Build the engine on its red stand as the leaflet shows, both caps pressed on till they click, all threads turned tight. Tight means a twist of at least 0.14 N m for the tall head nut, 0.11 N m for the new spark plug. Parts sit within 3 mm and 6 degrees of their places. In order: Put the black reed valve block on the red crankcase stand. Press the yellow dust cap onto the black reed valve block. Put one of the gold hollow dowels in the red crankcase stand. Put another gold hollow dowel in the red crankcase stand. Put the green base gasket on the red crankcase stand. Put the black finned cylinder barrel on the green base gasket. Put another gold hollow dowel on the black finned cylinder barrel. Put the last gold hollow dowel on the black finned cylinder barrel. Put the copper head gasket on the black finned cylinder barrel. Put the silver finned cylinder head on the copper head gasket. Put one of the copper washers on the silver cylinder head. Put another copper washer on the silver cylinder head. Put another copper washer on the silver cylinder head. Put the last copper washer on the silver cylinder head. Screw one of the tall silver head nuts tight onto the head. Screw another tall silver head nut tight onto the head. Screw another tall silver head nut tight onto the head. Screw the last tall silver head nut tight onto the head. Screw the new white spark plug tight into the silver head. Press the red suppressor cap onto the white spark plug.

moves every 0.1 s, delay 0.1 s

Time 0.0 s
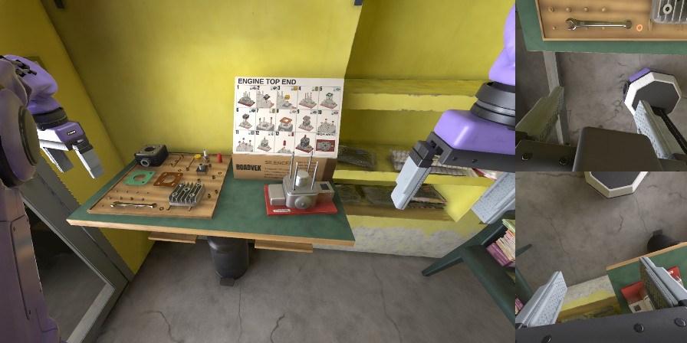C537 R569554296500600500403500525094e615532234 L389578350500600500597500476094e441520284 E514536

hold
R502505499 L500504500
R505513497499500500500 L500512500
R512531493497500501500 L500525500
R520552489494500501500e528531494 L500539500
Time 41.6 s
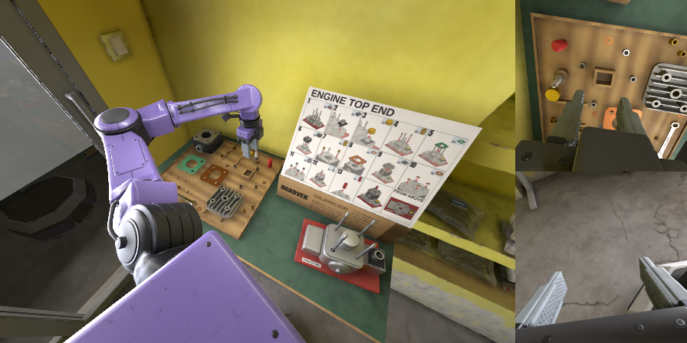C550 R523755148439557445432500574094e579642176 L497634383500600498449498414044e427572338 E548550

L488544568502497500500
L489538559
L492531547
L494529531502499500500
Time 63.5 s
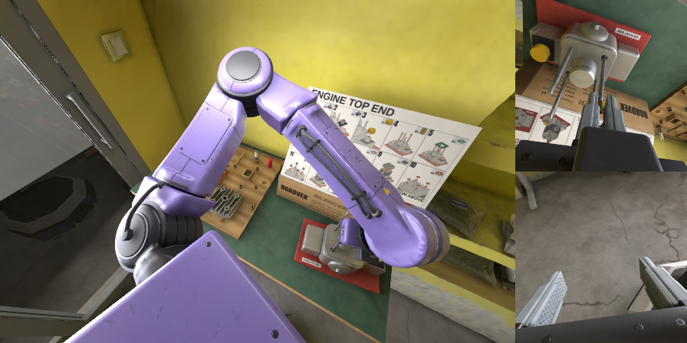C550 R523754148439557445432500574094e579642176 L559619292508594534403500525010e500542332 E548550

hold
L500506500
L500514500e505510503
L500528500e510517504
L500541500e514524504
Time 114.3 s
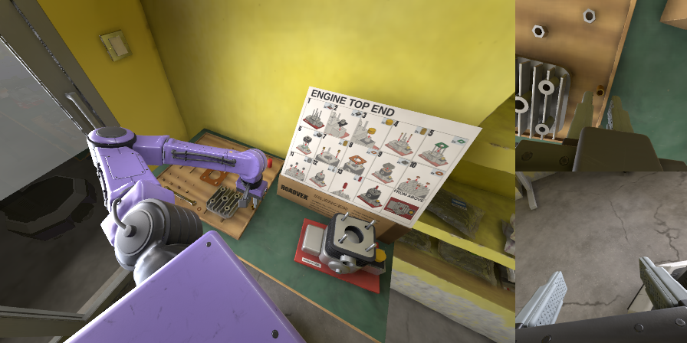C550 R523755148439557445432500574094e579642176 L499658339500600500590500457023e418581332 E548550

hold
L500500500500501500500
hold
hold
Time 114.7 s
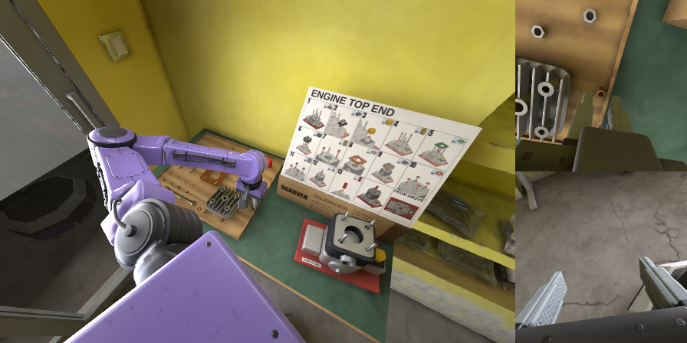C550 R523755148439557445432500574094e579642176 L499658339500600500590500457023e419581332 E548550

hold
L500507500
L500514501
L500519501
L500518500
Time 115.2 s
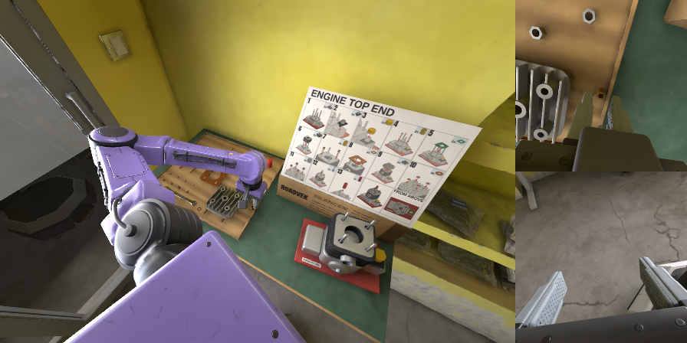C550 R523755148439557445432500574094e579642176 L499660339500600500590500456023e419581333 E548550

L500513500
hold
hold
hold
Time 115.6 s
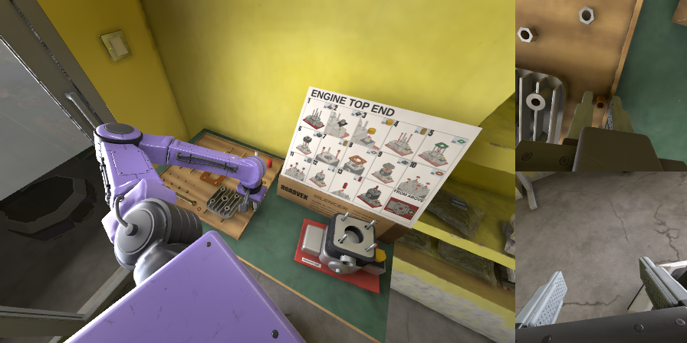C550 R523754148439557445432500574094e579642176 L499665339500600500590500456023e421580334 E548550

hold
L500500500500500500478
hold
hold
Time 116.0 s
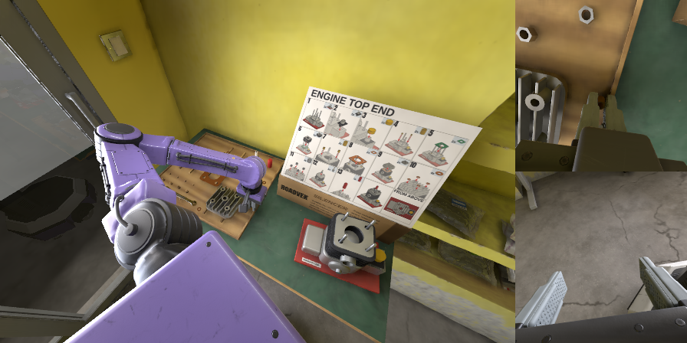C550 R523755148439557445432500574094e579642176 L499665339500600500590500456010e421580334 E548550

hold
hold
hold
L502487499
L504474497
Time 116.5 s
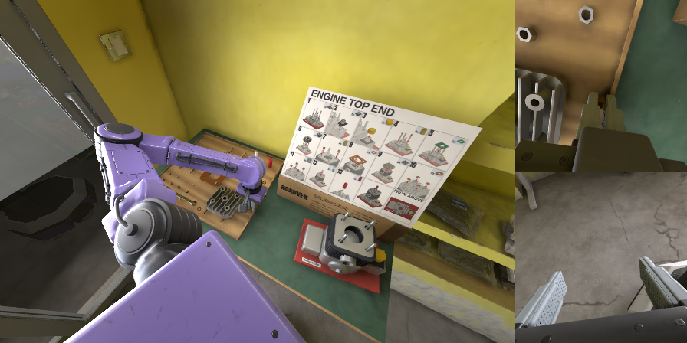C550 R523755148439557445432500574094e579642176 L499665339500600500590500456010e421580334 E548550

L513466490
L524465482
L538463472500501500500
L550458465e550471532
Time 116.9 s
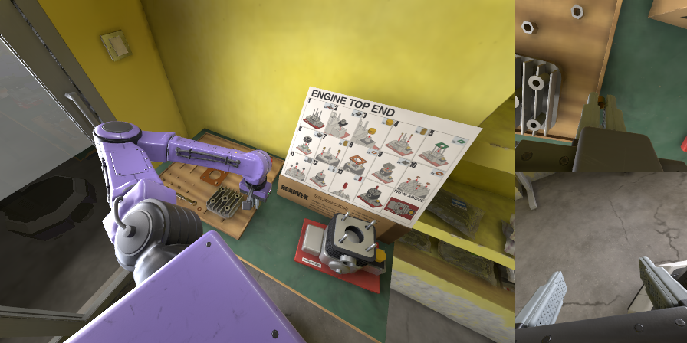C550 R523755148439557445432500574094e579642176 L504655336500600501590500456010e422579334 E548550

L557453459499502500500e562463532
L560450455
L561448453499502500500
L561447453
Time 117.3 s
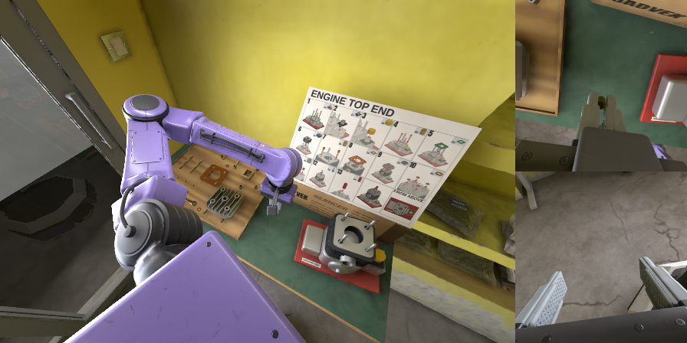C550 R523755148439557445432500574094e578642176 L522640323500600501589500455010e440569344 E548550

L562447453e578452499
L562447453499501499500e574455490
L562448453499502499500e571460483
L560449455e566463477
